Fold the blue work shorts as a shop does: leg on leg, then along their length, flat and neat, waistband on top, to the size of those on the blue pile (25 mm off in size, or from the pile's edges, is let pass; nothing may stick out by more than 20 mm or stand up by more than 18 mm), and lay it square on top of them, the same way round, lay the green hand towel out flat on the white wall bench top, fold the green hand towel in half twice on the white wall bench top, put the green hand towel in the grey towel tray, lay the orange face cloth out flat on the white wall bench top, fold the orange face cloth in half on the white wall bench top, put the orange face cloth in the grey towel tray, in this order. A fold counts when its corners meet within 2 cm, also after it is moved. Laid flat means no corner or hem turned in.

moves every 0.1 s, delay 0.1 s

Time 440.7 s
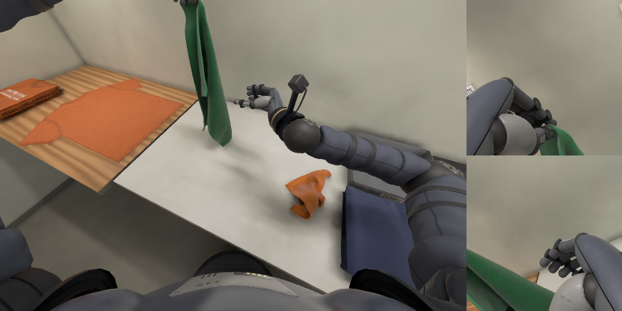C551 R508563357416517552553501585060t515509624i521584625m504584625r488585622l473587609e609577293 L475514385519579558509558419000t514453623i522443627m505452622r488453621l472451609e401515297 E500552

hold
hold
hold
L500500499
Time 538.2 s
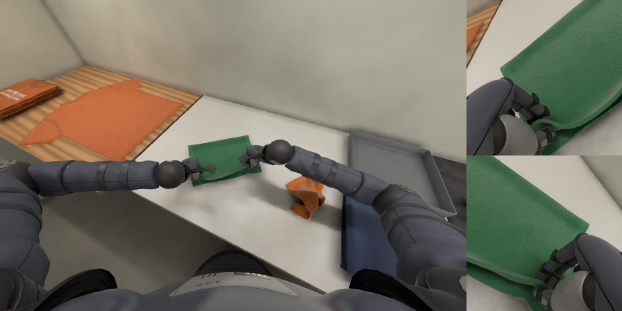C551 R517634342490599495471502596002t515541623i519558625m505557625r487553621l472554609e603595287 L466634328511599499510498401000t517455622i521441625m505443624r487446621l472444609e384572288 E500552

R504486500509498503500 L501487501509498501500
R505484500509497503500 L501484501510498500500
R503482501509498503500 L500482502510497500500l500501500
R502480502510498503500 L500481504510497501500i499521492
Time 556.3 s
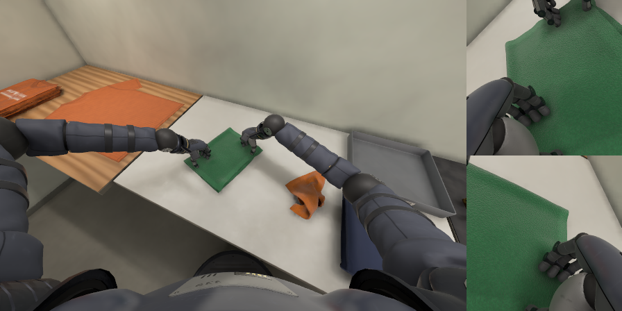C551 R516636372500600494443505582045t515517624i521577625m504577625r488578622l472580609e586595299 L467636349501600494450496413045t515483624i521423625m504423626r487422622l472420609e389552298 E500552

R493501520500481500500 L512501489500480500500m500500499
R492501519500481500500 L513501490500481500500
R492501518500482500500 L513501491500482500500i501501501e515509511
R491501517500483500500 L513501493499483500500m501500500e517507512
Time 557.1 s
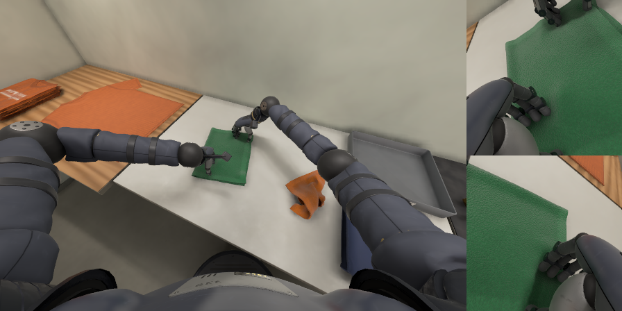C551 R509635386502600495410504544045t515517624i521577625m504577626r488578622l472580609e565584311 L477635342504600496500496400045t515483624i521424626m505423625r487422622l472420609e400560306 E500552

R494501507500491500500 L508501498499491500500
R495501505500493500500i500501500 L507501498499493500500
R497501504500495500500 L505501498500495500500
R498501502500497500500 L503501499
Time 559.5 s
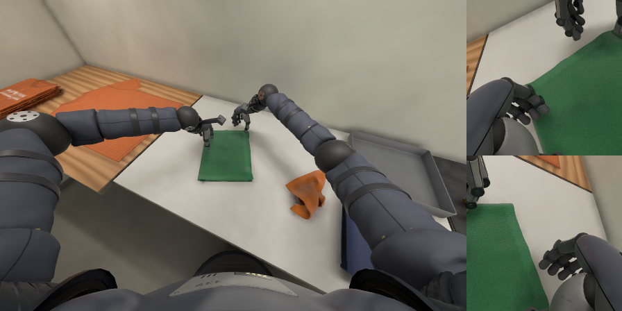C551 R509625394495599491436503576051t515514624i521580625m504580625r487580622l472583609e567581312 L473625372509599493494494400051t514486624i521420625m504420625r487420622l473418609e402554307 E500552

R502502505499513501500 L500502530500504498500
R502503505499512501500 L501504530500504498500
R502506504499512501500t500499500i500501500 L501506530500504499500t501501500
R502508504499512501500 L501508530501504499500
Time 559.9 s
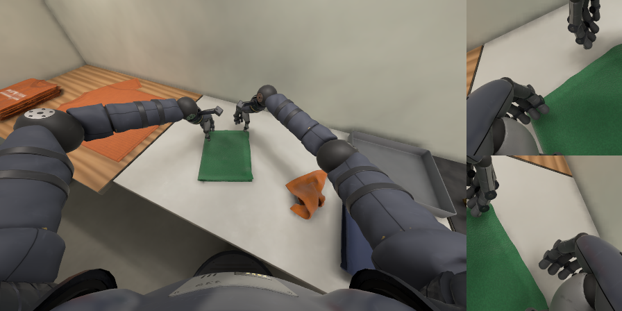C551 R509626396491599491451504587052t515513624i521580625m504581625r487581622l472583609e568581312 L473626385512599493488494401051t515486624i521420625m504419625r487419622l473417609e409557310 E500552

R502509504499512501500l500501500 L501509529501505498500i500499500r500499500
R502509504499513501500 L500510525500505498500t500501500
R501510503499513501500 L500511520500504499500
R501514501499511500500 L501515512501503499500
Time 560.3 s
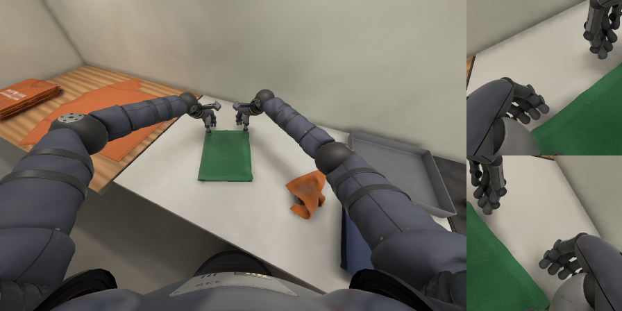C551 R510629398488599491469505595053t515513624i521581625m504581625r487581622l472584609e566582311 L473630397513599491481494402053t515487624i521419625m504419625r487418622l473417609e418563313 E500552

R501518500500507500500 L500517505501502499500
R500513500500503500500 L499512501
R500504500500501500500 L500504500
hold
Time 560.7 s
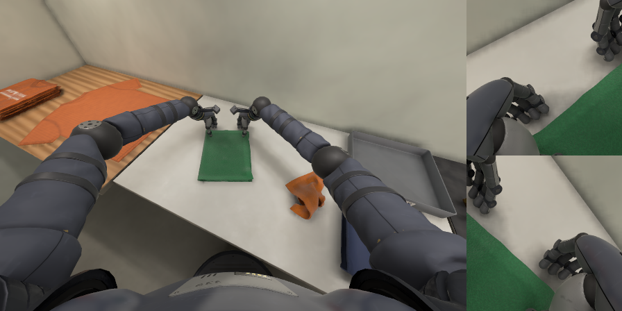C551 R510635398487599491477505597053t515513624i521581625m504581625r487581622l472584609e565584310 L473636399514599492478495403053t515487624i521419625m504419625r487418622l473417609e420566313 E500552

hold
hold
hold
R500503500 L500502500
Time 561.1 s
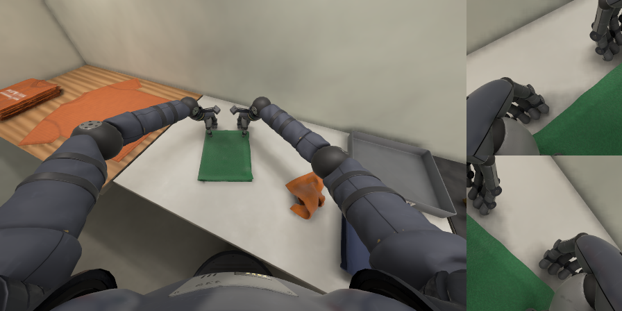C551 R510635398487599492477505597053t515513624i521581625m504581625r487581622l472584609e565585310 L473636399514599492478495402053t515488624i521419625m504419625r487418622l473417609e420566313 E500552

R500505500t500501500r500497500l500496500 L500504500t500499500r500504500l500503500
R500504498t500507500i500496501m500498500r500494500l500493500 L500503498t500492500i500504500m501502500r500506500l500506500
R501502497t500504500m500497500r500497500l500498500 L499501497499501500500t500496500i500503500m500503500r500503500l500502500
R501501497499500500500t500504500i500495500m500495500r500497500l500498500 L499501497t500495500i500505500m500505500r500503500l500503500
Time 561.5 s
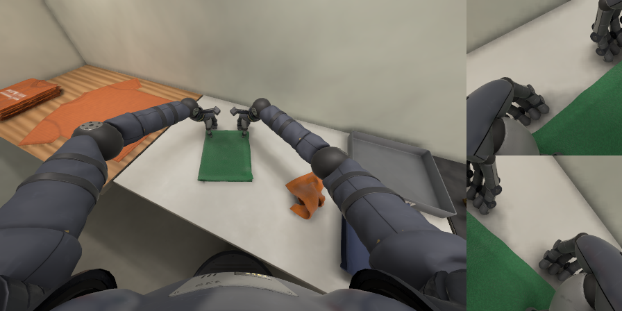C551 R510636398487599492477505597048t515516624i521578626m504579625r487577622l472579609e566585310 L473636398514599491478494403047t515484625i521422625m504421625r487423622l473421609e420567313 E500552

R501501497t500505500m500498500r500497500l500497500 L499501497t500494499m500502500r500504500l500504500
R501501497499500500500t501517497i499492498m500496499r500495500l500495500 L499501497499500501500t501483497i500509499m500504499r500505500e498495500
R501501497t500504500i500496500m500495500r500495500 L499501497t500496500i500505500m500505500r500505500
R501501497499500499500t500503500i500497500r500496500l500496500 L500501497499499500500t499498500i500504500r500504500l500504500
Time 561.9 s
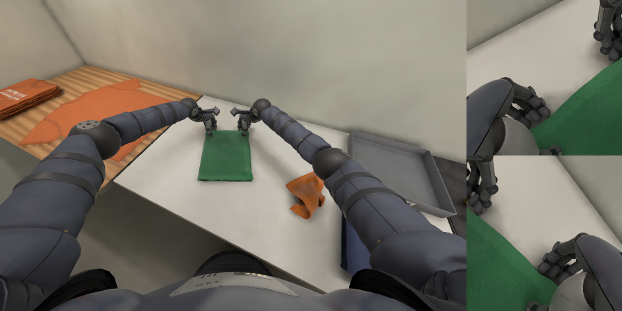C551 R511636396487599490477507597032t516527623i521571624m504575625r487573622l472575609e567586310 L473636397513599490478493403031t516473623i521429625m504426625r487427622l473425609e419565313 E500552

R501500497t499500501i500498501m500496501r500495500l500495500 L499501497499500500500t499501502i500503501m500504501r500505500l500504500
R500500497498500500500i500497501m500496501 L499501497498500500500i500504500m500504500r500505500l500504500
R500501496498500500500i500496500m500495500r500495500l501495500 L499501496t500498500i500504500m500505500r500505500l500504500
R501501497498500500500t500502501i500495500m500495500r500495500l501495500 L499501496498500501500t500495500i500506500m500505500r500505500l500505500
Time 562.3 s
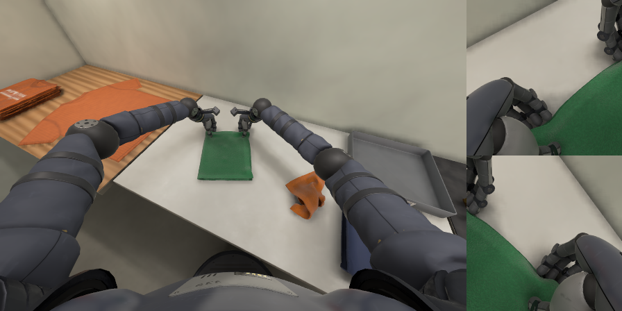C551 R511636395487598488478509597028t515527624i521569626m504569626r487567622l472570609e567586310 L473636396513598488478491403027t515474625i521432625m504431625r487433622l472429610e418565313 E500552

R501501497498500499500t500503501i500494500m500494500 L498501497498500501500m500505500l500505500
Rt500502500i500497500m500498500r500497500l500497500 Lt500497500i500502500m500501500r500503500l500505500
Rt501515496i500491498m500495499r500496500l500495500 Lt501483494i500509497m500505498r500504500l500505500
Rt502527490i499485495m500492497r500495500l500494500 Lt502472489i500515495m500508497r500504500l500505500
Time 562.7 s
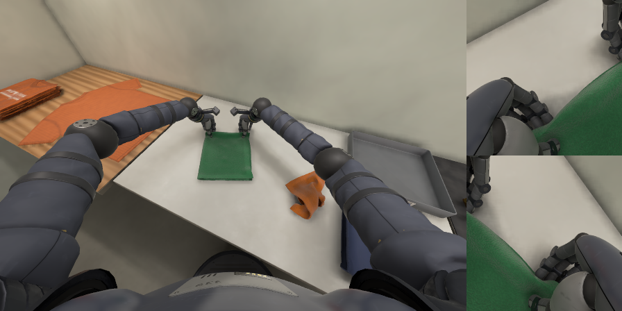C551 R511636394488598486478511597019t515531624i521564625m504564625r487563622l473565610e567585310 L472636395513598486478489403017t516468624i521437625m504435625r487437622l472436610e418565313 E500552

Rt502524491i499487496 Lt502477491i500512496m500507498
Rt501512496i499492498m500496499r500497500l500497500 Lt501487496i500508498
Rt501506498i500495499m500498500r500497500l500498500 Lt500492497i499506498m500502500r500502500l500501500
Rt501510496i500492498m500497499 L500500501499500500500t501486494i499510497m501504499l500501500
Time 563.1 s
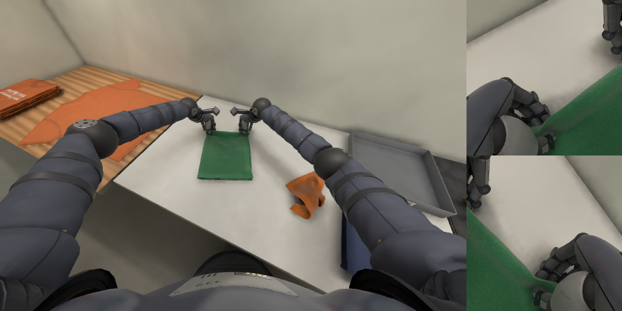C551 R511636394488598486478511597007t516539622i521561625m504560625r487559622l473560610e567585310 L472636395513598486478489403006t516460622i521439624m504439624r487440622l472439610e418565313 E500552

R500501502498500500500t501510497m500496499r500497500l500498500 L501500502498500500500t501486495r500503500l500502500
Rt502519492i499487496m500494498 L501500502498500500500t502477489i499515494m501507497
R500500501498500499500t503526488i499484494m500492497 L500501501498500501500t503474487i499517494m500508497
Rt503525488r500498499l500499500
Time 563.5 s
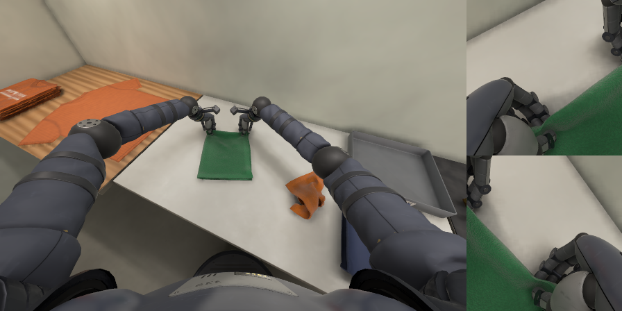C551 R511636394488598484478513597005t516539622i521560625m504559624r487557622l473558610e565584311 L472636395512598484478486403004t516459622i520440624m504440624r487443622l472441610e420565314 E500552

R501501500499500500500t503523489l500499500 Lm500508497
Rt502521491i500486495r500497499l500498500 Li500518493r500501500l500501500
Rt503527487i499482493m501491497 Lt503473486i500519493m500509497r500502500l500502500
Rt504529485i499481492
Rm501491496
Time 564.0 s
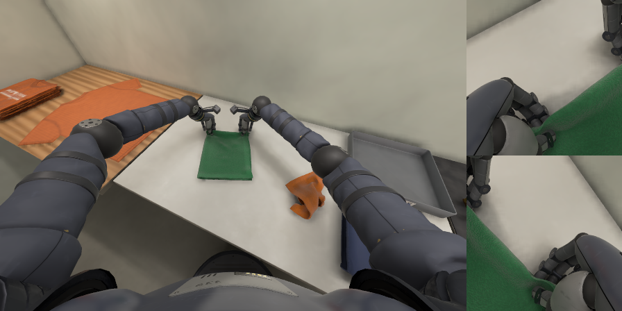C551 R511636394488598483478514596004t516540623i521560625m504558625r487556622l472556609e565584311 L472636395512598483478486403004t516459622i520440625m503441624r487444622l472443610e420565314 E500552

Rt504530485i499480492m500491496r501497500l500499500 Lt504472485i500519492m501509496r500502500
R500501500 Li500520492l500501500
Rm500490496
Rt504530484i500479492m501490496r500497499l500499500
hold
Ri500478492
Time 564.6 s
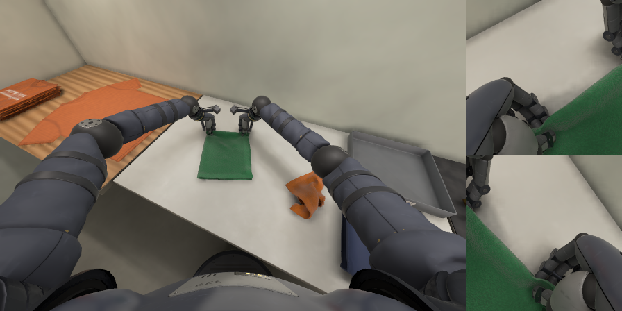C551 R511636394488598483477514596004t516540623i522560626m503558625r487555622l472555610e565584311 L472636395512598483478486403004t516459622i519440625m504441624r487445622l472444610e420565314 E500552

Rt503531484m501489496r500497499l500499500
Rm501489495 Lt504471485
Rt501533483r500497499l500499500
R500499500499500500500m501489495r500497499l500498500 L500499499499500499500m501509496
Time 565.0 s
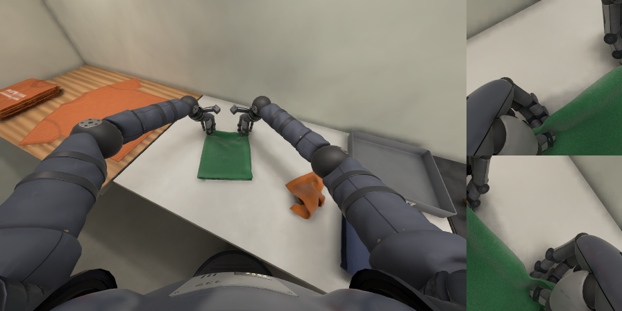C551 R511636394488598483478514596003t519539623i527558626m504556625r487553622l472554610e565584311 L472636395512598483478486403004t516459622i519440625m504441624r487445622l472444610e420565314 E500552

R500493499496500502500 L499493499496500498500m501510496
R500488498495500503500 L499488498495500497500
R500487497499500502500t501534482i492480491 L500486498499500498500
R501488495504500501500 L500487496503500499500
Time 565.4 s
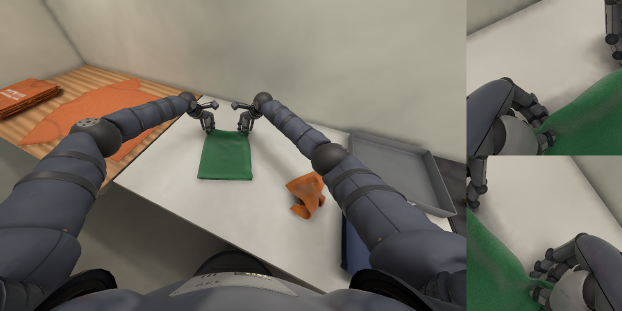C551 R511632393486597479478517596003t518539624i525559626m504556625r487551622l472552610e566583311 L472632394515597479478483404003t516459622i519440625m504441625r487445622l472444610e419564313 E500552

R501488493507500501500i495478491 L500487494507500500500
R501488492509500500500t504533483i503477491e523505493 L499487492510500500500l500501500
R501487491510500500500 L499487490511500500500
R501485490510500500500r500499500 L498485490511500500500e478486492
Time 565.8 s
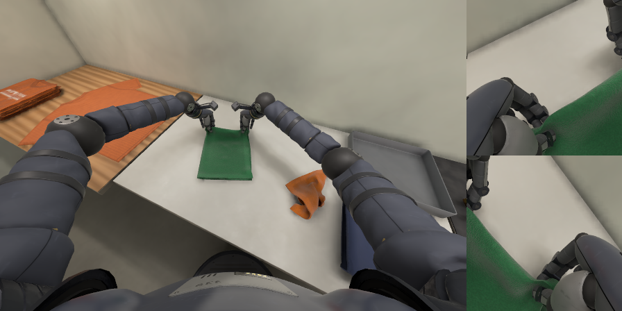C551 R511627391485599492477505597002t515541623i516559626m504556626r487551621l472552610e575585308 L473627391515599492477495403003t516459622i519440625m504441625r487445622l472444610e410560311 E500552

R501484488510500500500m501488494 L499485489510500500500r500501499
R501484488510500500500i504476490l500499500 L499484488509500500500
R501486488509500500500 L499485488509500500500
R500487490508500500500 L499486490508500500500
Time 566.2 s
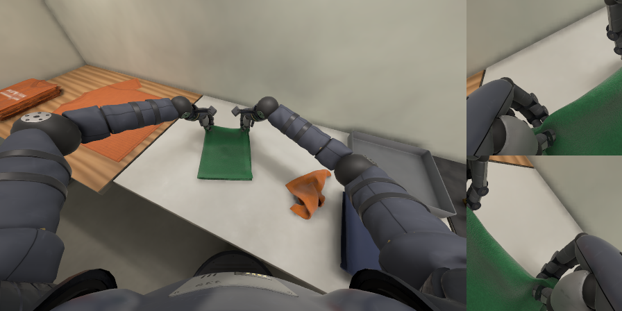C551 R511621386485599506477490597002t518542623i520560627m505557626r487550621l472551610e582588305 L472621387515599506478509403003t516458622i519439625m504441625r487446622l472445609e402556307 E500552

R500492494 L500492494i501521492
L501497499501500499500
R500500501 L501500501
Lt502471485i497521491m500510496r501501500
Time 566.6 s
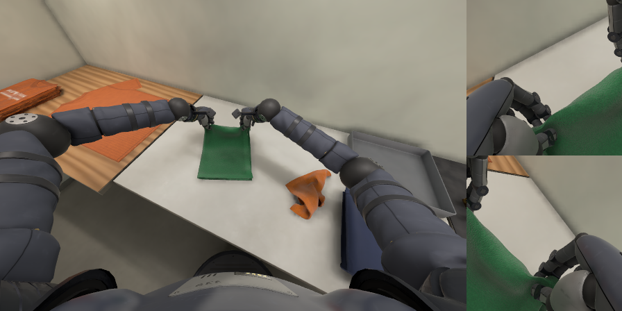C551 R511619385485598510477487596002t518542623i521560627m505557626r487550621l472551610e584588304 L472619386515598510478513403003t518458622i524440626m505441625r487446621l472445609e400556306 E500552

Lm500510496
hold
R500499500 Li497522491m500511495r500502500l501501500
R500499500
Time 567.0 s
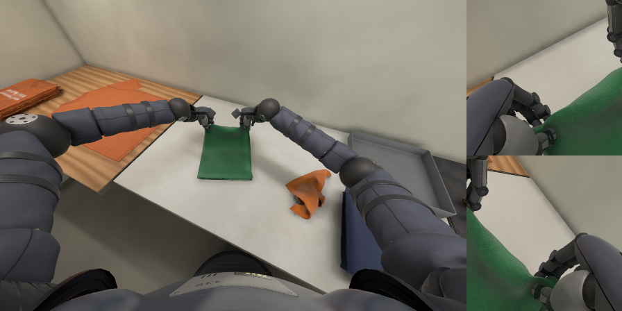C551 R511619385485598510477487596002t518542623i521560627m505557626r487550621l472551610e584588304 L472619386516598510478513403003t517458622i522439626m504441625r488446622l472445610e400556306 E500552

hold
hold
R500492495506500500500 L500492495505500500500
R501485490510501500500 L499485490510499500500
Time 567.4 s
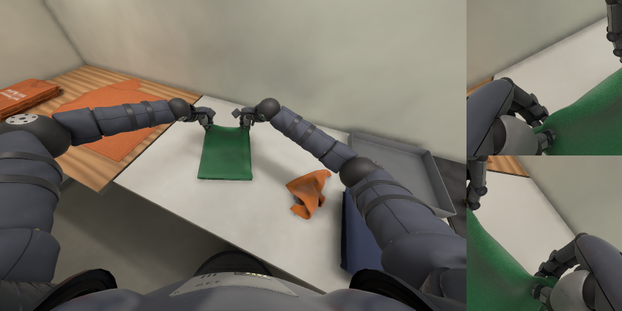C552 R511617384485598513477484596002t518542623i521560627m505557626r487550621l472551610e585588303 L472618385516598512477516404002t516458622i519439626m503442625r488448622l473446609e399556305 E500552

R501482487512501500500 L499482487512499500500
R501482487512500500500r501499500 L499482487512500500500
R501483488512500500500 L499483488512500500500e487502490
R502484488512500500500i499474489 L500485488511499500500i501523491
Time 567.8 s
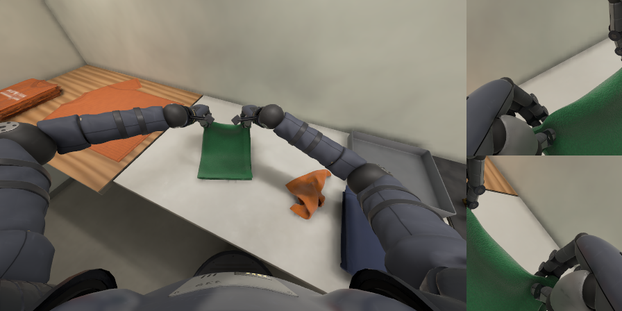C551 R512609380485594530478467592002t518543623i521561627m505557627r488550622l472551610e590591299 L472610381515594530478533408002t516458622i519439626m503442625r488448622l473446609e392557300 E500552

R502485487512500500500r500499500 L499485487511499500500
R501485487512501501500 L499485486512500500500
R500485486511501501500e508504492 L499485486512500500500t501471484
R501486486511500500500 L499486486512499500500l500501500
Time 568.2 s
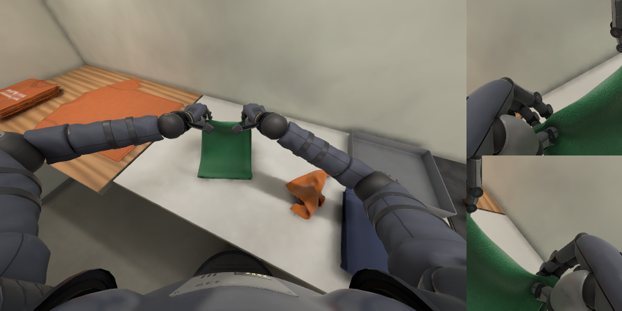C551 R512602375484587546479451585001t518543623i519562627m505557627r487549622l472551610e594593295 L472603376515587546479548415002t520458622i526439626m503442625r488448622l473446609e388560296 E500552

R501486485512500500500 L500486485511500500500
R501486483511500500500 L500485484511500500500
R500484482510500500500 L499484482511500500500
R500484481510500500500 L499485480510500500500
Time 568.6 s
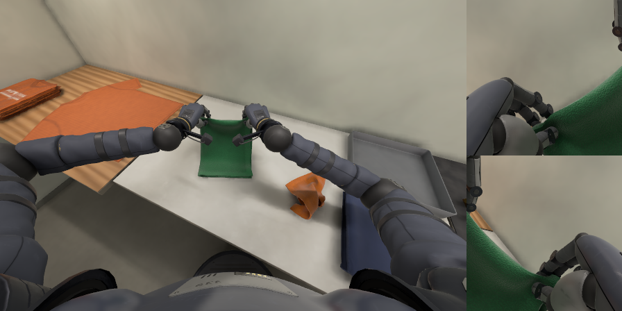C551 R512596368484579560479438576001t518544622i519562627m505558627r487549622l472551610e597596291 L471596369515578560479562424001t520457622i526439626m503442625r488448622l473447609e384563292 E500552

R500485480510501500500 L500485480510500500500e493502492
R500485479510501500500 L500486480510500500500e495502493
R500487479511500500500 L500487479510500500500e494504492
R500488479511500500500 L500488478510500500500
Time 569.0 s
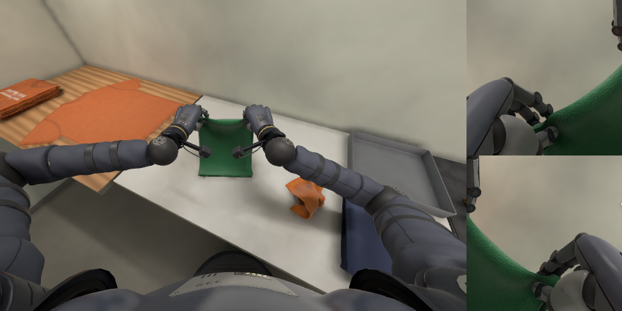C551 R512589360484568571479427565001t518545622i519563627m505558627r487549622l472551610e599599287 L471589361515569571479573434001t520457622i527439627m503442625r488448622l473447609e381565288 E500552

R500489478510500500500 L500489479510500500500
R500490478509500500500e504504492 L500490479509500500500
R500491478507500500500 L500491478507500500500t500472485
R500491477506500500500 L500492477506500500500
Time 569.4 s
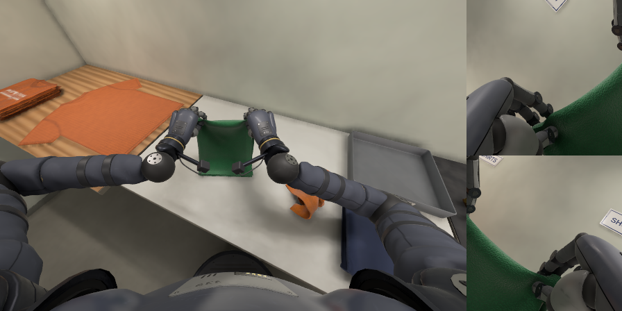C551 R512584351484559580479419555001t518545622i519563628m505558627r487549622l472551610e601601283 L471584352515559580480581444001t520456622i527439627m503442625r488448622l473447609e379568285 E500552

R500493476506500500500 L500493476506500500500
R500495477506500500500 L500494477506500500500r500501500e497504495
R500497486 L500497486e499501498
L500499495
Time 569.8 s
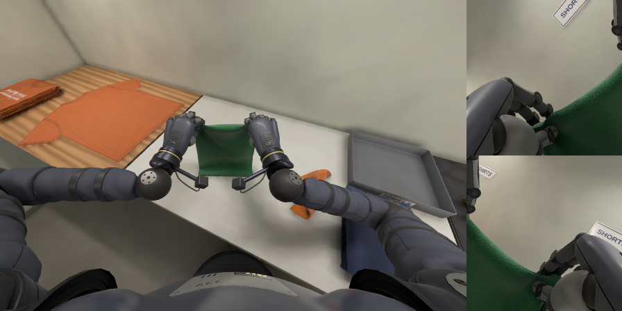C551 R512581342484553584479416549001t518545622i519563628m505558627r487549622l472551610e601604280 L471582343515552584480585451001t520456622i527439627m503442625r487448622l473447609e378569283 E500552

hold
hold
hold
hold
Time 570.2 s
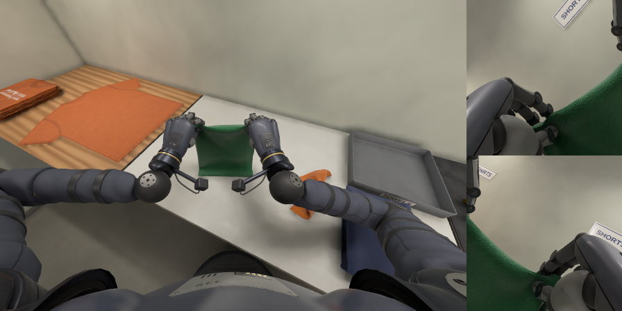C551 R512581342484553583479416549001t518545622i519563628m505558627r487549622l472551610e601604280 L471582343515553584480584450001t520456622i527439627m503442625r487448622l473447609e378569283 E500552

hold
hold
hold
hold
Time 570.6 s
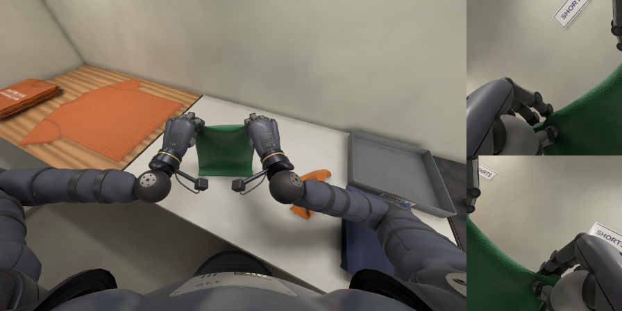C551 R512581342484553583479416549001t518545622i519563628m505558627r487549622l472551610e601604280 L471582343515553584480584450001t520456622i527439627m503442625r487448622l473447609e378569283 E500552

hold
hold
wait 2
R500505506 L500505507
R500511513 L500511514499500500500
